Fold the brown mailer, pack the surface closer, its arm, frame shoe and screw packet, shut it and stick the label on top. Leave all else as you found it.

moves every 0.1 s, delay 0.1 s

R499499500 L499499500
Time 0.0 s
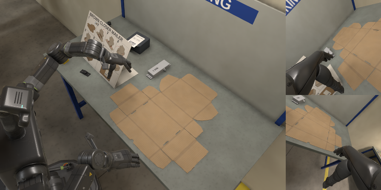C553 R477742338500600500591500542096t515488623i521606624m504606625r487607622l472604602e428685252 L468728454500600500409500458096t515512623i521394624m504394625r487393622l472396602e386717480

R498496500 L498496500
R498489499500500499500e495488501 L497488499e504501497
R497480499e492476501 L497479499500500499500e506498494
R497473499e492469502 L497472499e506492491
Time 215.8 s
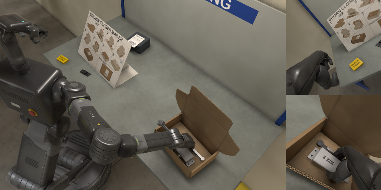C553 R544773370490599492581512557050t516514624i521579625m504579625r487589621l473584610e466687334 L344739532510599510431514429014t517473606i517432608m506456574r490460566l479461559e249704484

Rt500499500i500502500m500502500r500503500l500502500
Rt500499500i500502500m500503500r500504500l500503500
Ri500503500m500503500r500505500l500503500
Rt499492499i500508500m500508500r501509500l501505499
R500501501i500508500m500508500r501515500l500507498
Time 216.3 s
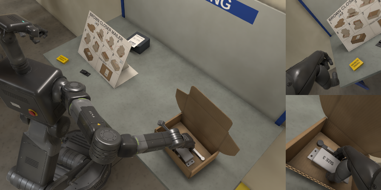C553 R545773370490599492581513557056t516511625i521582625m504582626r487590621l472588610e467687334 L344739532510599510431514429014t517473606i517432608m506456574r490460566l479461559e249704484

Rt499495500i500505500m500505500r501515499
Ri500501500m500500499r501512499l500502499
Rt500501501i500499500m500499500r501507499l500499500
Rm500499500l500498501
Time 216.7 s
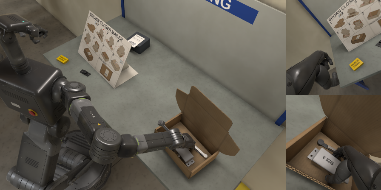C553 R545773370489599492581513557068t515505624i521588625m504588625r488605621l473592608e467688334 L344739532510599510431514429014t517473606i517432608m506456574r490460566l479461559e249704484

Rt500501500r500501500l499499500
hold
R500494502r499499500
R500484502r499497500
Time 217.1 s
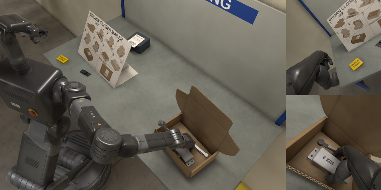C553 R545773370489599492581514557066t515506624i521588625m504587625r488607621l472589609e467687334 L344739532510599510431514429014t517473606i517432608m506456574r490460566l479461559e249704484

R498470500r500495500l501500500
R496456499r500494500
R495447497r500495500
R495443497r500495500
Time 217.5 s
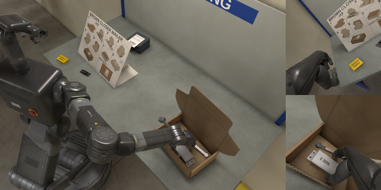C553 R544760370489599492581514557066t515506624i521588625m504587625r488601621l473590609e462682333 L344739532510599510431514429014t517473606i517432608m506456574r490460566l479461559e249704484

R495455498r500496500
R497477501r500495500
Rr500495500
R501500501r500495500
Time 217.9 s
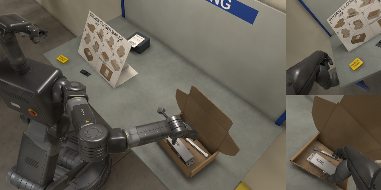C553 R542745369489599492581514557066t515506624i521588625m504587625r488595621l473589609e458678333 L344739532510599510431514429014t517473606i517432608m506456574r490460566l479461559e249704484

Rr500496500
Rr500496500
Lt500502503i499497506m500500504r500500501
Lt500512513i499485515m499495522r500502512l501502505
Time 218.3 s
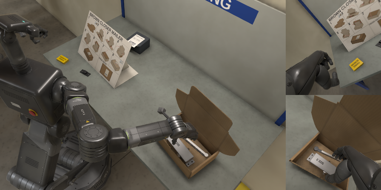C553 R542745369489599492581514557066t515506624i521588625m504587625r488590621l473589609e458678333 L344739532510599510431514429014t517473607i517432608m506456574r490460566l479461559e249704484

Lt500526518i500471517m498472544r498488541l501500525
Lt499532513i502467509m497449544r497461553l497477546
Lt499526504i505480502m497448528r496435541l490444540
Lt498514499i505491498m501466509r499451517l491441520
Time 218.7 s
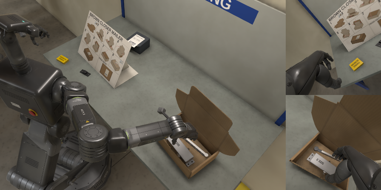C553 R542745369489599492581514557066t515506624i521588625m504587625r488589621l473589609e458678333 L344739532510599510431514429077t517502625i517399625m503421622r488439615l478453598e249704484

Lt498507499m501482501r500469501l496457497
Lr501488498l501483494
Rr500499500 Lt500498501i500499500m500498499r500495499l501494497
R491498512500495500500t500506500i500494500m500494500r500493500l499493500 L503503501t500490501i500504500m500507499r500506499l501505503
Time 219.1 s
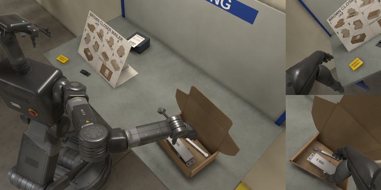C553 R542745369489599492581514557066t515506624i521588625m504587625r488589621l473589609e458678333 L344739532510599510431514429096t515512623i521398626m504395626r487395622l472399604e249704484

R476498530501487500500t500511500i500489500m500489500r500488500 L508507500499498501500t500489501i500509500m500511500r500511500
R465497542502481500500t500507500i500497500m500498500r500494500l500495500e490498496 L512510500498497502500t500487501i500511500m500512500r500511500
R462496545502480500500t501521497i500490499m500495499r500495500l500496500e492499497 L513511500498497502500i500509499m500505500r500510500l500507503
R463497545502480501500t500501500i500497500m500497500l500496500 L513511500498498501500t500495500i500503500m500505500r500504500l500502501
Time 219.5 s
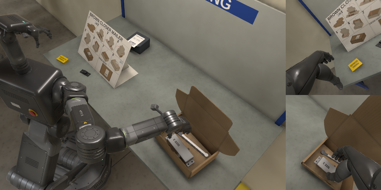C553 R532745381490599492569513572051t515515624i521581625m504581626r488579621l472583609e455678331 L347741531508599509433512427077t515500625i521408626m504407625r487406622l472404607e252705490

R463497545502480501500t500506499i500494499m500495499 L514511499498498501500i500502500m500504500r500503500l500503501
R462497545502480501500t501518496i499488498m500491499 L514510499498498502500t500500498l500502501
R463497544502481500500t500497500i500501500m500499500 L514510499498498502500i500505500m500503500
R463497545502480500500i500504501 L513511500498497502500t500484501i500511500m500506500
